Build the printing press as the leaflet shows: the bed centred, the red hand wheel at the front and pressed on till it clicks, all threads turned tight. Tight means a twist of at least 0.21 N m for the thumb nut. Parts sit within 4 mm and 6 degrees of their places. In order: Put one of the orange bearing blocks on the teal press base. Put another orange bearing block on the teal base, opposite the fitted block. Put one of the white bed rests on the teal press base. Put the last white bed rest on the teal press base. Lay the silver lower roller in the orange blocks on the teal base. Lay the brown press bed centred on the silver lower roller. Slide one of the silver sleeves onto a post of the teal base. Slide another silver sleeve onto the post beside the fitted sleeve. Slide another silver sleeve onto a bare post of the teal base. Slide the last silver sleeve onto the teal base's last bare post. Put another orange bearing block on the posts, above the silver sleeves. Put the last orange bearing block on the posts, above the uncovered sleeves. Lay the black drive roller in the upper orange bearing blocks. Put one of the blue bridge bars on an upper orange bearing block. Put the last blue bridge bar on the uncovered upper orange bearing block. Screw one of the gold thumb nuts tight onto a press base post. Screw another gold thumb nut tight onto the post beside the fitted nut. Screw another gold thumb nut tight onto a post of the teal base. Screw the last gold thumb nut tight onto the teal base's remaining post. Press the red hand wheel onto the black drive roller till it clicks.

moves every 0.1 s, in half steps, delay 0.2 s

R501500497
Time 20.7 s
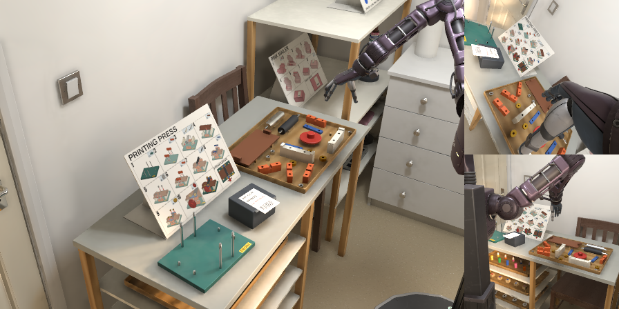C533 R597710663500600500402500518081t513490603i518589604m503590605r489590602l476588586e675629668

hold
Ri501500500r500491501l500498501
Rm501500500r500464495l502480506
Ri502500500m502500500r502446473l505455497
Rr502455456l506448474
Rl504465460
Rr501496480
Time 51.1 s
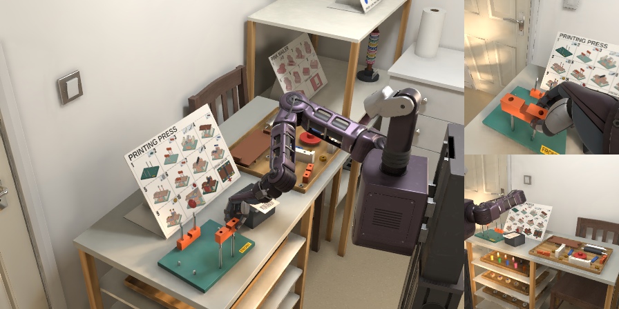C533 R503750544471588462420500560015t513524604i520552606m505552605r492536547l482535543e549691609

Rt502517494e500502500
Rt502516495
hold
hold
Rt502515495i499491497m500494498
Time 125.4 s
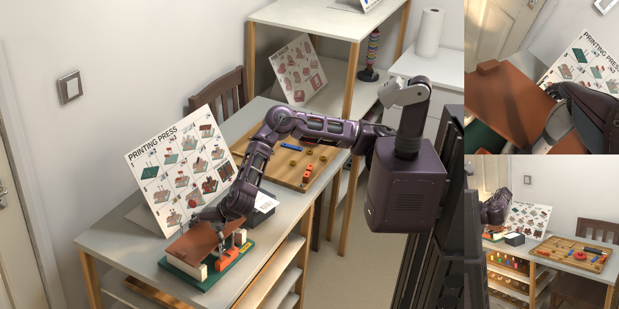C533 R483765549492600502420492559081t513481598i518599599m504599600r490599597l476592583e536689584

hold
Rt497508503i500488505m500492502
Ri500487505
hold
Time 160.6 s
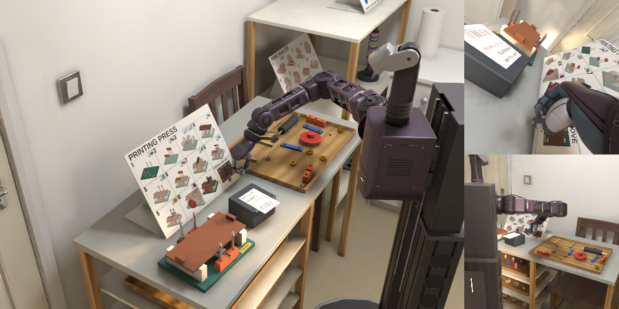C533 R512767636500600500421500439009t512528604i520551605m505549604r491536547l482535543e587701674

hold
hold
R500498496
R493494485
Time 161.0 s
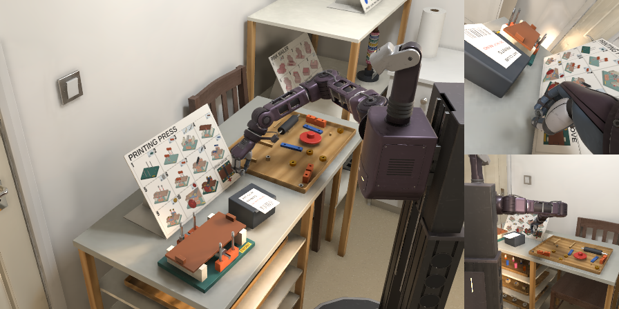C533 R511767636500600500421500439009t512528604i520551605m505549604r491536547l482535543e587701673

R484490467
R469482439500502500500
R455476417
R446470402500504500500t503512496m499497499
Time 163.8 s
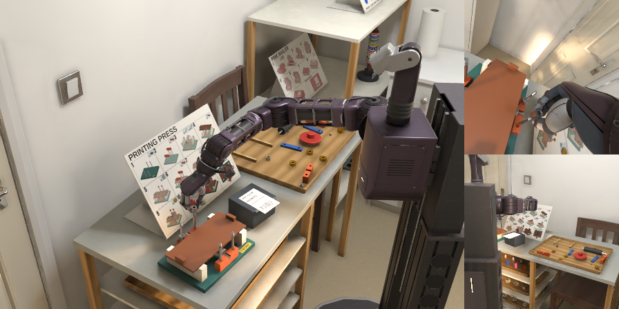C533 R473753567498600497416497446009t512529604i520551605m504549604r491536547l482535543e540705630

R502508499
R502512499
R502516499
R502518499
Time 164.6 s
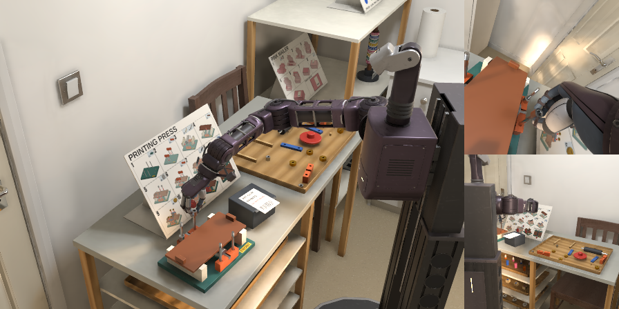C533 R473757567497600495416495446009t512529604i520552605m504549605r491536547l482535543e540707631

hold
hold
hold
hold
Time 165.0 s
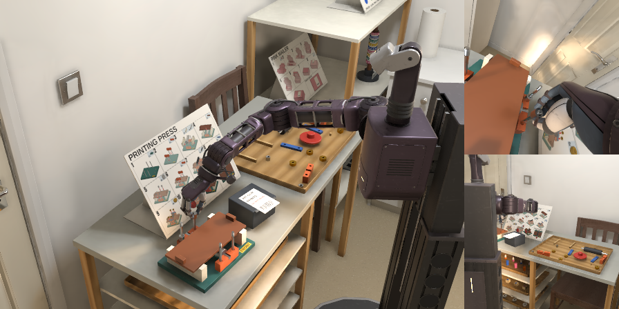C533 R473759567497600495416495446009t512529604i520552605m504549605r491536547l482535543e540708630

hold
hold
R503498498
hold
Rt502511497i498490497m501497499
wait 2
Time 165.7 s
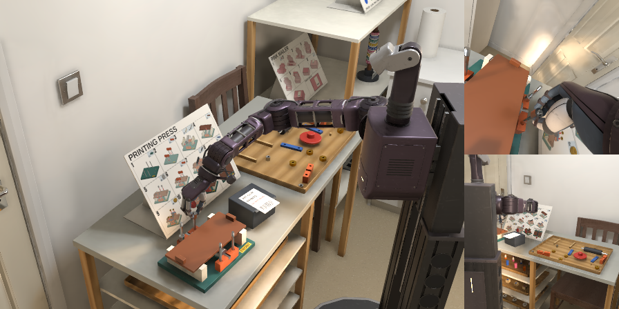C533 R473759567497600495416495446009t512529604i520552605m504549605r491536547l482535543e540708630

R503512498
R503528498502500499500
R503548498504500500500
R503556498506500499500
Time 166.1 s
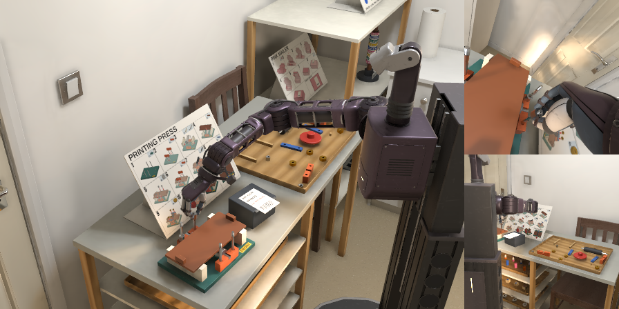C533 R473760567497600495416495446009t512529604i520552606m505550605r491536547l482535543e540708630

R503548498
R503532498504500500500t502508498i499492498m500497499
R503518498t501503499i499497499m500499499
Rt500499500i500501500m500501500
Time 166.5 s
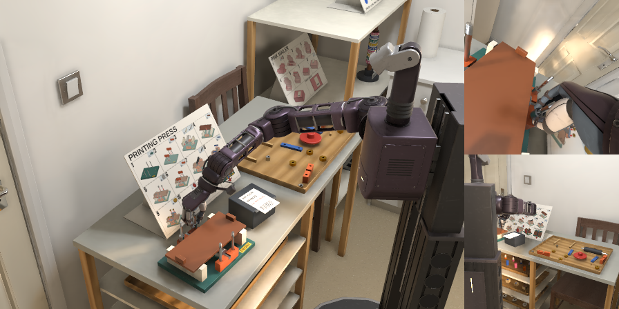C533 R473770567498600497416497446009t512529604i520552606m505550605r491536547l482535543e541712628

Rt500497500i500503500m500503500
Rt500495500i500505500m500505500
R502500499t500491500i499507499m500509500r500498502l500499503
Rr500499502
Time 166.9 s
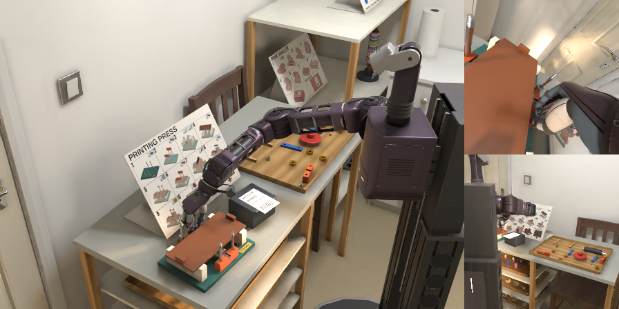C533 R473771567498600499416497446014t512527604i520555606m506553605r491536547l482535543e541714627

Rt501495500i500503499m500504500r500498505l501498505
Rr500499503l500500503
R501496497i500499500l500500503
R502482499r500499503l500500501
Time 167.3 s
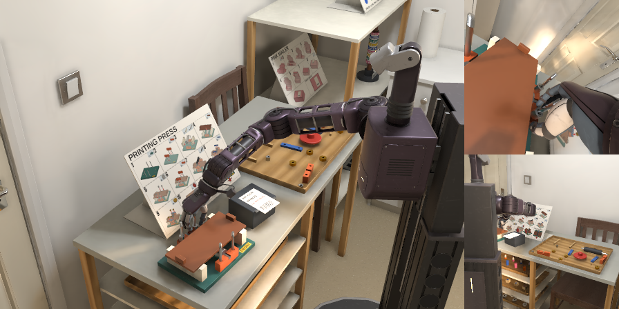C533 R473771567498600499416497446028t513519604i520560605m506560605r491534551l482533547e541714627

R502462499l501500501
R502430499l501500501
R504404502r500500502e494446520
R517398523l500500501
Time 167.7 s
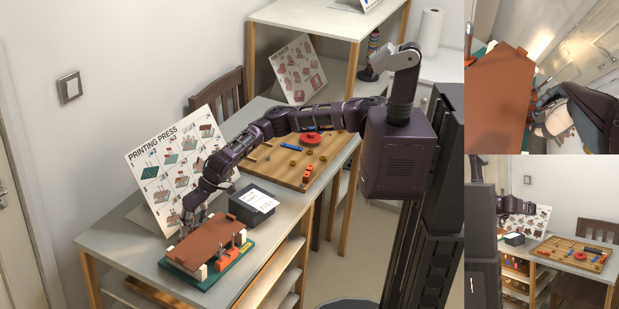C533 R473767568498600499416497446028t513519604i520560605m506560605r491533554l482533549e541712628

R532408548500498500500t500499500i500501500
R548438576
R555470593501496497500
R561498601501496497500
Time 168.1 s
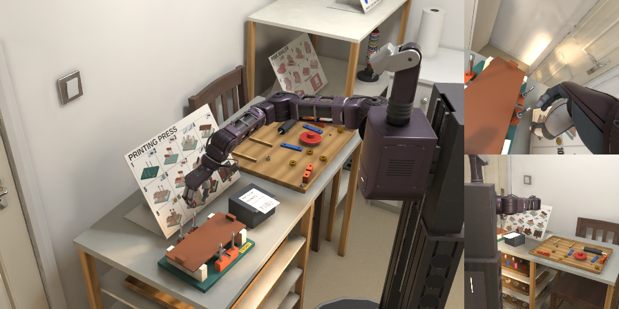C533 R478748576497600499416497445029t513519604i520560605m506560605r491533555l482533550e544701639

R563512602501494497500
R563520602e578498579
R562522603502494499500e584494575
R562524603
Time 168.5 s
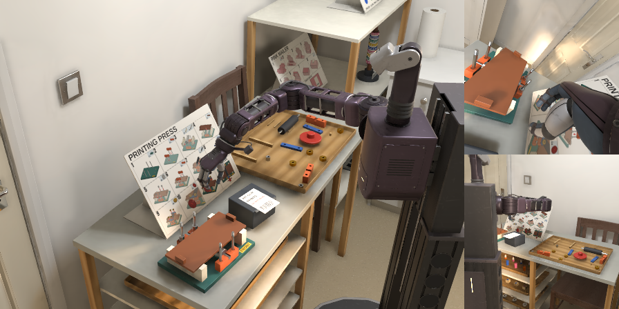C533 R489749595498600499418498443029t513518604i520560605m506560605r491533555l482533550e557701656

R562524600502496499500
R561522601499496498500
R561522601501494497500
R561522601
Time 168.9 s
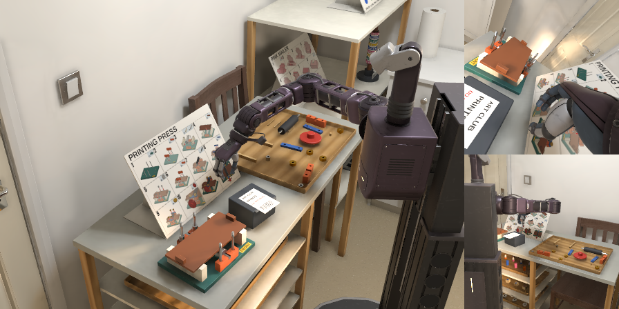C533 R499753613498600499420498441029t513518604i520560605m506560605r491533555l482533550e569700666

R561522601502496499500
R562524603502496499500
R562522603502496499500
R561522601502496499500
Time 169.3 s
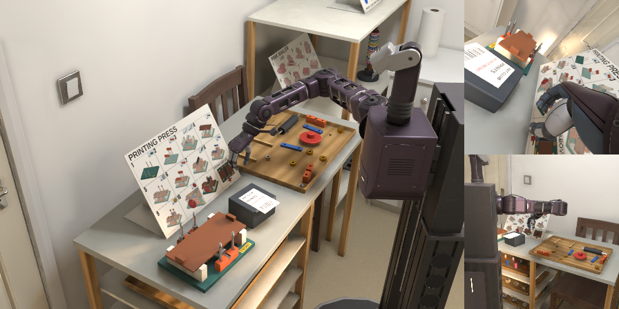C533 R512758636499600499422499438029t513518604i520560605m506560605r491533555l482533550e590699675

R559522602502496499500
R559524602502494499500
R561524601502494499500
R560526599
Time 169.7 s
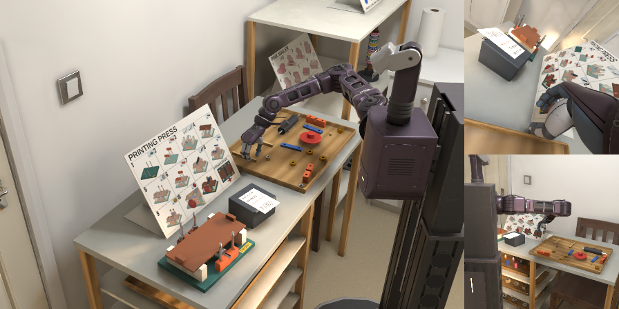C533 R522762653500600500423500436029t513518604i520560605m506560605r491533555l482533550e599696677

R557528594502496499500
R548530581502496499500
R536532562502496499500
R523530537
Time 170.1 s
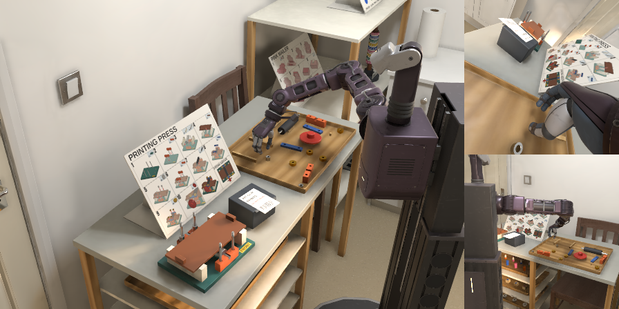C533 R533767672500600500425500434029t513518604i520560605m506560605r491533555l482533550e606694678

R511526517
R503514505
hold
hold
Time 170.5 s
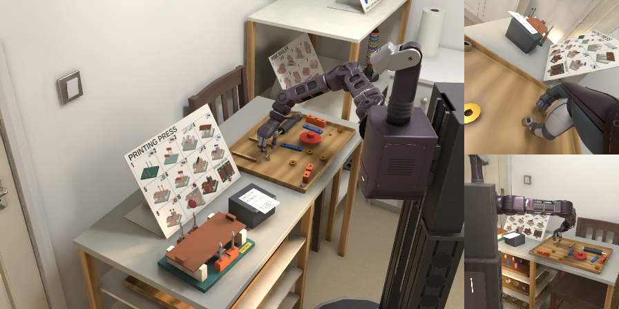C533 R537773679500600500426500433029t513518604i520560605m506560605r491533555l482533550e606695677

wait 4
R498500497
hold
hold
hold
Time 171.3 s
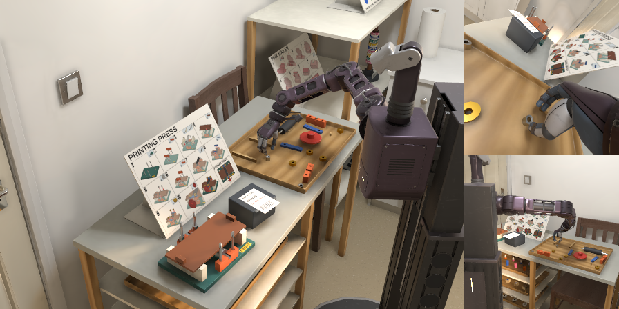C533 R537773679500600500426500433029t513518604i520560605m506560605r491533555l482533550e606696677

R499504498500498500500
R499510498
R500512500
R500512500
R502520499
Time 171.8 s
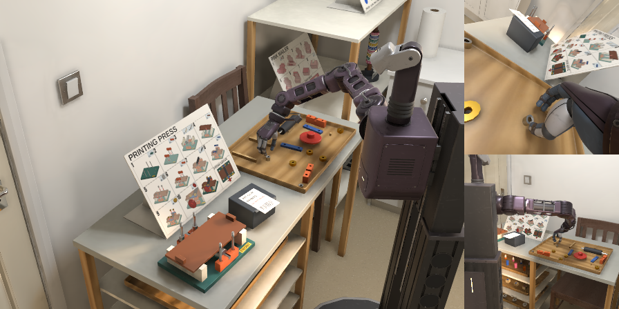C533 R536775680500600500427500432029t513518604i520560605m506560605r491533555l482533550e605697677

R501528497
R501530497
R501524497t500505500i500495500m500495500
R500516500t500509500i500491500
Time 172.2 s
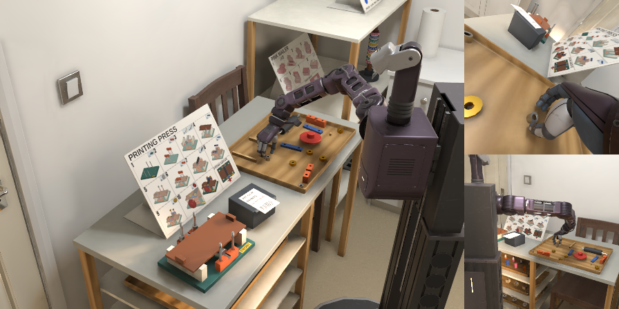C533 R537779680500600500426500432029t513518604i520560605m506560605r491533555l482533550e603698677

R500510500t500504500i500495500m500495500
Rt500503500i500496500m500495500
Rt500502500i500497500m500496500
hold
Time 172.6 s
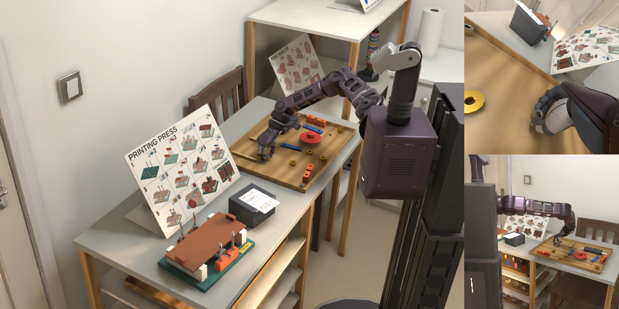C533 R537782680500600500426500432017t513524604i520554605m506555605r491533555l482533550e602700677

R501498497t500499500i501500500m500499500
Rt500504499i500498499m500497499r500501499
Rt501508498i499496499m500495498r500500498l500500498
Rt501507498r500500497l501500498
